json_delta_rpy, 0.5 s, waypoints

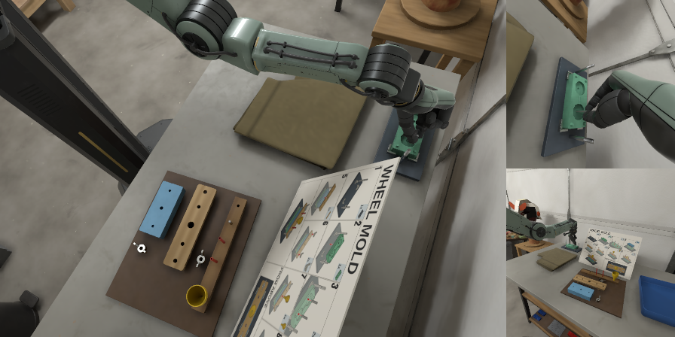R 571 -646 66, -3 -40 -91, 100 2 -5, 0, tips 20 46 149, 22 67 150, 8 53 78, -14 51 69. Base. Camera 120 -783 714, 13 39 -91, 85 -52 -10

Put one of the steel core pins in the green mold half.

{"arm": {"position": {"x": -1.9, "y": 1.9, "z": -1.5}, "rotation": {"roll": -6.4, "pitch": -4.8, "yaw": 0.3}, "thumb": {"thumb_x": 1.4, "thumb_y": 7.1, "thumb_z": -2.1}, "index": {"index_x": 1.0, "index_y": -6.4, "index_z": -2.0}, "middle": {"middle_x": 0.0, "middle_y": -0.1, "middle_z": -0.2}, "ring": {"ring_x": 0.0, "ring_y": -0.4, "ring_z": 0.0}}, "base": {"forward": 0.2, "left": 0.0, "turn_left": 0.0}}
